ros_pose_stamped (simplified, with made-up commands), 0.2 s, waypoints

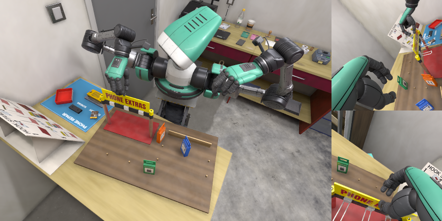R 409 -173 317, 3 15 -99, 99 -11 2, 16, tips 15 31 124, 23 62 125, 6 62 125, -10 40 66, -22 39 59. L 386 198 422, 13 -23 -97, -47 84 -26, 24, tips 15 -27 125, 24 -66 126, 6 -66 125, -10 -40 66, -21 -39 60. Base. Camera 871 112 808, -64 -14 -75, -30 95 8
right_pose: {position: {x: 0.4093, y: -0.1733, z: 0.3171}, orientation: {x: -0.743, y: -0.665, z: -0.062, w: 0.043}}
right_gripper: {position: 0.0159}
right_thumb: {thumb_x: 0.0150, thumb_y: 0.0312, thumb_z: 0.1244}
right_index: {index_x: 0.0235, index_y: 0.0624, index_z: 0.1254}
right_middle: {middle_x: 0.0062, middle_y: 0.0619, middle_z: 0.1254}
right_ring: {ring_x: -0.0099, ring_y: 0.0405, ring_z: 0.0658}
right_little: {little_x: -0.0216, little_y: 0.0393, little_z: 0.0592}
left_pose: {position: {x: 0.3864, y: 0.1978, z: 0.4217}, orientation: {x: -0.251, y: 0.959, z: -0.128, w: 0.033}}
left_gripper: {position: 0.0241}
left_thumb: {thumb_x: 0.0152, thumb_y: -0.0273, thumb_z: 0.1248}
left_index: {index_x: 0.0241, index_y: -0.0664, index_z: 0.1257}
left_middle: {middle_x: 0.0063, middle_y: -0.0663, middle_z: 0.1253}
left_ring: {ring_x: -0.0098, ring_y: -0.0404, ring_z: 0.0657}
left_little: {little_x: -0.0211, little_y: -0.0391, little_z: 0.0598}
base: {forward: 0.0000, left: 0.0000, turn_left: 0.000}

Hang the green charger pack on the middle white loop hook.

right_pose: {position: {x: 0.4088, y: -0.1733, z: 0.3172}, orientation: {x: -0.743, y: -0.665, z: -0.062, w: 0.043}}
right_gripper: {position: 0.0162}
right_thumb: {thumb_x: 0.0151, thumb_y: 0.0319, thumb_z: 0.1242}
right_index: {index_x: 0.0237, index_y: 0.0628, index_z: 0.1258}
right_middle: {middle_x: 0.0062, middle_y: 0.0612, middle_z: 0.1254}
right_ring: {ring_x: -0.0099, ring_y: 0.0405, ring_z: 0.0660}
right_little: {little_x: -0.0209, little_y: 0.0391, little_z: 0.0592}
left_pose: {position: {x: 0.3856, y: 0.1981, z: 0.4219}, orientation: {x: -0.251, y: 0.959, z: -0.128, w: 0.034}}
left_gripper: {position: 0.0243}
left_thumb: {thumb_x: 0.0155, thumb_y: -0.0266, thumb_z: 0.1248}
left_index: {index_x: 0.0242, index_y: -0.0671, index_z: 0.1257}
left_ring: {ring_x: -0.0099, ring_y: -0.0403, ring_z: 0.0653}
left_little: {little_x: -0.0215, little_y: -0.0397, little_z: 0.0591}
base: {forward: -0.0148, left: 0.0076, turn_left: 0.000}
